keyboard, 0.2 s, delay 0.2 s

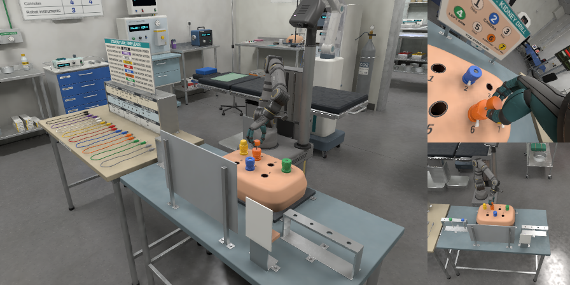R 166 557 1254, 0 100 -1, -98 0 -21, 23, tips 13 21 104, 20 57 105, 6 57 104. Base. Camera 757, -2 40 92, 100 4 0

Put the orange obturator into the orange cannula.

> f2 x15
